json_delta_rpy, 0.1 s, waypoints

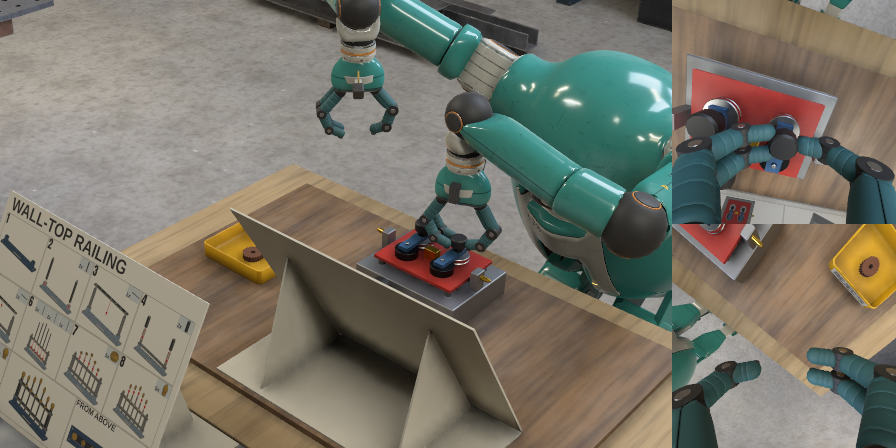R 416 -242 192, -1 0 -100, 79 -61 -1, 44, tips 0 -31 129, 12 30 131, -12 30 131. L 438 38 105, 0 1 -100, -36 93 1, 19, tips 0 20 129, 12 -16 131, -12 -17 131. Base. Camera 1591 1067 1082, -56 -65 -52, -76 65 1

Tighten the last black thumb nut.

{"right": {"position": {"x": 0.5, "y": 0.5, "z": 0.5}, "grip": 0.34, "thumb": {"thumb_x": 0.0, "thumb_y": 0.1, "thumb_z": 1.0}, "index": {"index_x": 0.0, "index_y": 0.4, "index_z": 0.3}, "middle": {"middle_x": 0.0, "middle_y": -0.1, "middle_z": 0.1}}, "left": {"position": {"x": 1.2, "y": 1.3, "z": -0.1}, "rotation": {"roll": 0.0, "pitch": 0.0, "yaw": 5.6}, "grip": 0.16, "thumb": {"thumb_x": 0.0, "thumb_y": 1.3, "thumb_z": -0.2}, "index": {"index_x": 0.0, "index_y": -1.1, "index_z": -0.1}, "middle": {"middle_x": 0.0, "middle_y": -1.0, "middle_z": -0.1}}}
